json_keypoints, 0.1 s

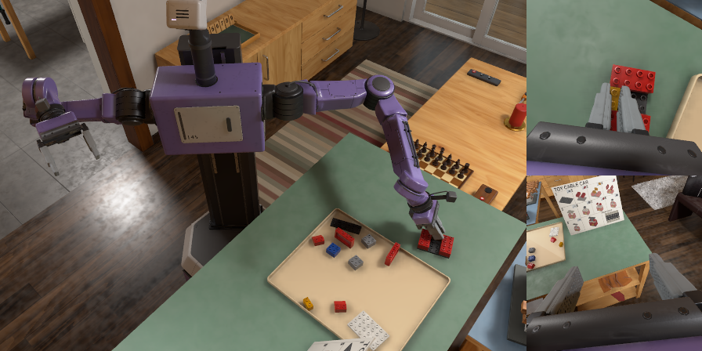R 409 -298 1198, 73 48 -48, 58 -81 7, 94. L 391 692 816, 22 51 -83, 92 -40 0, 14. Camera 1225 212 2033, -67 -4 -74, 0 100 -5
{"right": {"points": [320.4, -355.2, 1255.8, 375.7, -251.6, 1193.7, 441.4, -344.3, 1202.1]}, "left": {"points": [364.4, 630.9, 915.9, 406.8, 685.6, 816.3, 375.5, 699.3, 816.4]}}

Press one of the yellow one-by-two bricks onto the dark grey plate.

{"right": {"points": [321.7, -353.1, 1256.4, 377.0, -249.7, 1194.1, 442.7, -342.5, 1202.5]}, "left": {"points": [364.4, 631.9, 915.3, 412.4, 683.3, 815.4, 370.1, 701.8, 815.3]}}
